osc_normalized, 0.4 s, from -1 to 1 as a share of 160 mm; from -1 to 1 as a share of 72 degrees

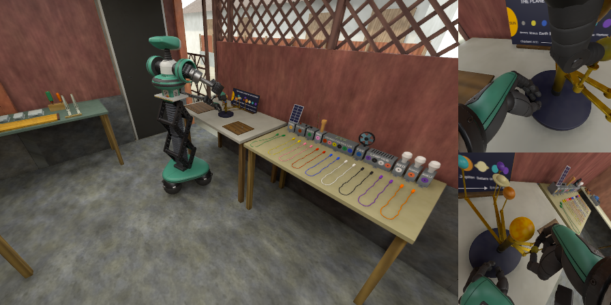R 423 -259 970, 0 0 -100, 21 -98 0, 4, tips 18 33 106, 19 60 108, 7 44 64, -10 41 58, -22 41 52. L 454 -199 840, 14 -52 -84, -97 -26 0, 6, tips 15 -36 124, 24 -57 125, 6 -58 125, -10 -41 66, -22 -39 60. Base. Camera -1255 -1616 1659, 68 51 -53, 60 -80 -1

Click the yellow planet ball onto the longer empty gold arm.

[-0.028, -0.015, 0.054, 0.001, 0.005, 0.007, 0.98, 0.000, 0.000, 0.000, 0.000, 0.000, 0.000, 0.000, 0.000, 0.000, 0.000, 0.000, 0.000, 0.000, 0.000, 0.000, 0.000, 0.000, 0.000, 0.000, 0.000, 0.000, 0.74, 0.000, 0.000, 0.000, 0.000, 0.000, 0.000, 0.000, 0.000, 0.000, 0.000, 0.000, 0.000, 0.000, 0.000, 0.000, 0.000, 0.000, 0.000]
